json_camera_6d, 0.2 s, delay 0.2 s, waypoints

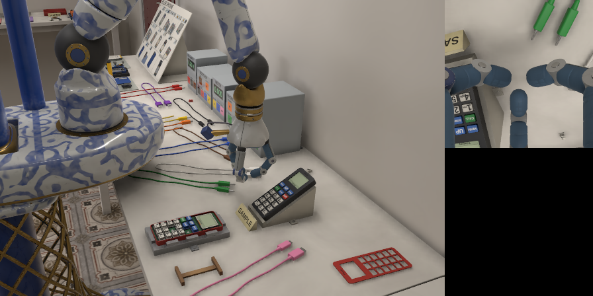R 55 66 1018, -1 90 44, 38 -41 83, 18, tips 0 -17 132, 15 8 133, -15 8 133. Base. Camera 567, 0 -89 -45
{"arm": {"position": [0.055, 0.066, 1.018], "rotation": [-0.923, -0.178, 0.340, 0.384, -0.407, 0.829], "gripper": 0.018, "thumb": [0.000, -0.017, 0.132], "index": [0.015, 0.008, 0.133], "middle": [-0.015, 0.008, 0.133]}, "base": [0.000, 0.000, 0.000]}

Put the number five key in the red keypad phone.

{"arm": {"position": [0.153, 0.040, 1.076], "rotation": [-0.766, -0.286, 0.575, 0.642, -0.337, 0.688], "gripper": 0.018, "thumb": [0.000, -0.017, 0.132], "index": [0.015, 0.008, 0.133], "middle": [-0.015, 0.008, 0.133]}, "base": [0.001, 0.000, 0.000]}
